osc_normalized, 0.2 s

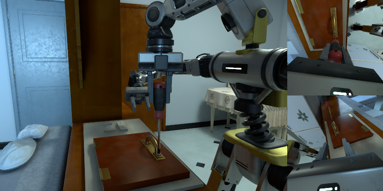R 395 -166 114, 12 90 -41, 99 -13 0, 45. L 422 83 198, 0 0 -100, -95 30 0, 33. Base. Camera 619 563 298, -30 -94 -17, -95 30 0

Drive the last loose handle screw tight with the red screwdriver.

[0.000, 0.000, 0.000, 0.000, 0.000, 0.000, 0.17, -0.004, -0.005, -0.018, 0.000, -0.001, -0.266, 1.00, 0.000, 0.000, 0.000]
